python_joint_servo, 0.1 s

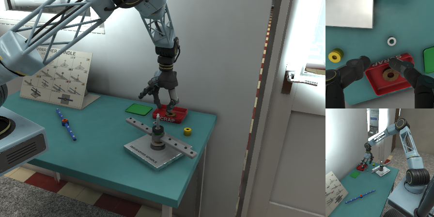R joints 46 51 47 99 -44 50 -61, 734 -142 110, 1 5 -100, 15 99 5, 33, tips 0 -29 175, 30 124 158, 0 27 178, -30 124 158. Torso joints 521. Camera -197 -794 669, 73 52 -45, 58 -81 1
arm.servo_j([0.798, 0.897, 0.829, 1.729, -0.769, 0.876, -1.067])
arm.gripper.move(0.033)
arm.move_thumb(0.000, -0.029, 0.175)
arm.move_index(0.030, 0.124, 0.158)
arm.move_middle(0.000, 0.027, 0.178)
arm.move_ring(-0.030, 0.124, 0.158)
torso.move(0.521)

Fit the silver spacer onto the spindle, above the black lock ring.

arm.servo_j([0.805, 0.952, 0.880, 1.729, -0.838, 0.915, -1.357])
arm.gripper.move(0.034)
arm.move_thumb(0.000, -0.030, 0.176)
arm.move_index(0.030, 0.125, 0.157)
arm.move_middle(0.000, 0.027, 0.177)
arm.move_ring(-0.030, 0.126, 0.157)
